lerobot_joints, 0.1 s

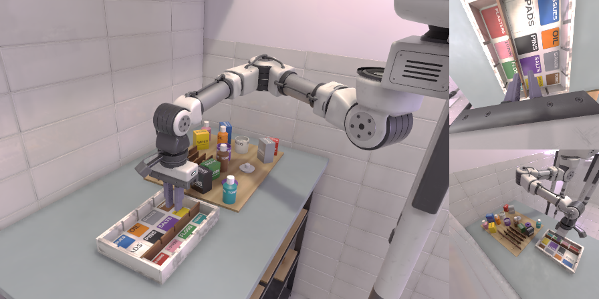R joints 21 96 -97 115 92 -82 -6, 602 258 93, 1 0 -100, 99 16 1, 16. Torso joints 657. Base. Camera 140 711 562, 52 -74 -44, -80 -60 6
{"j1.pos": 21.4, "j2.pos": 95.7, "j3.pos": -96.9, "j4.pos": 115.4, "j5.pos": 91.9, "j6.pos": -81.6, "j7.pos": -5.9, "grip.pos": 15, "t1.pos": 657.4, "forward.pos": 0.0, "left.pos": 0.0, "turn_left.pos": 0.0}

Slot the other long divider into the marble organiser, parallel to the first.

{"j1.pos": 26.9, "j2.pos": 96.4, "j3.pos": -94.9, "j4.pos": 113.8, "j5.pos": 93.8, "j6.pos": -83.2, "j7.pos": -12.9, "grip.pos": 15, "t1.pos": 657.4, "forward.pos": -0.2, "left.pos": 0.1, "turn_left.pos": 0.0}
